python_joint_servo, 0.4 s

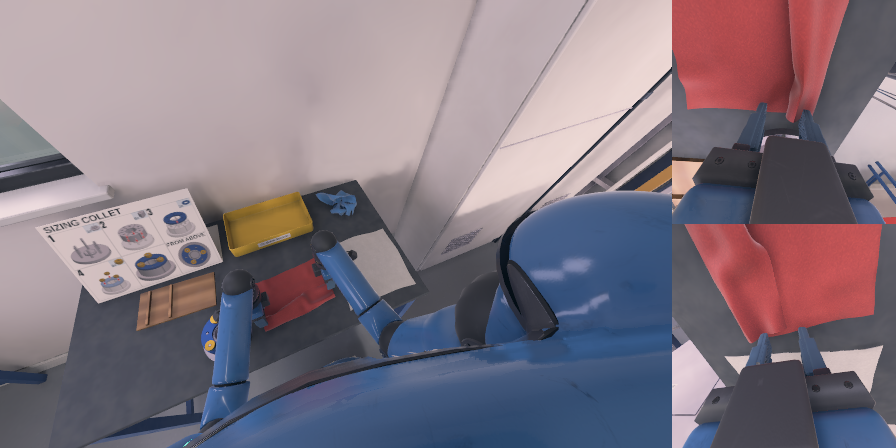R joints -12 3 97 1 -104 -77, 424 -135 28, -9 0 -100, 100 -1 -9, 41. L joints -17 -1 101 1 -105 -73, 393 113 30, -9 1 -100, -100 1 9, 48. Torso joints 782. Base. Camera 97 -28 848, 54 -22 -81, -38 -92 0
right.servo_j([-0.218, 0.048, 1.685, 0.022, -1.823, -1.341])
right.gripper.move(0.041)
left.servo_j([-0.303, -0.019, 1.769, 0.019, -1.836, -1.271])
left.gripper.move(0.048)
torso.move(0.782)
base.move(0.000, 0.000, 0.000)

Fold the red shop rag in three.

right.servo_j([-0.216, 0.062, 1.671, 0.014, -1.813, -1.344])
right.gripper.move(0.051)
left.servo_j([-0.299, -0.009, 1.762, 0.013, -1.819, -1.276])
left.gripper.move(0.050)
